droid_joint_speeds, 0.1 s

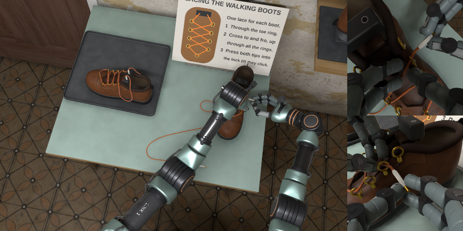R joints 69 2 28 62 -79 19, 767 -61 861, 28 85 -44, 93 -35 -8, 0, tips 0 -9 145, 12 7 146, -12 5 145. L joints 73 -21 42 -6 -92 70, 744 0 881, 39 -13 -91, -58 -81 -13, 5, tips 0 12 145, 12 -11 147, -12 -10 147. Torso joints 491. Base. Camera 131 58 2144, 34 11 -93, 34 -94 1

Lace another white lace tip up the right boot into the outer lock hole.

[0.03, 0.03, -0.03, 0.02, -0.02, -0.02, 1.00, 0.000, 0.000, 0.000, 0.000, 0.000, 0.000, 0.000, 0.000, 0.000, -0.03, 0.00, 0.15, -0.01, -0.12, -0.02, 0.96, 0.000, 0.000, 0.000, 0.000, 0.000, 0.000, 0.000, 0.000, 0.000, 0.000, 0.000, 0.000, 0.00]
